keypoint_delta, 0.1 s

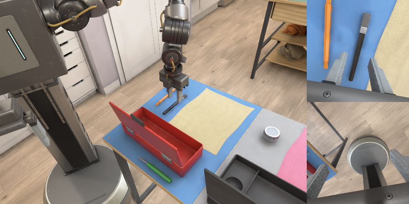R -342 367 275, 0 100 0, -91 0 -41, 110. L 22 597 669, 0 100 0, 71 0 -70, 39. Base. Camera 1444, -7 67 73, 99 11 0

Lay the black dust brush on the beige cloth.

R500500500 L500503500501500500501500500 B500500500
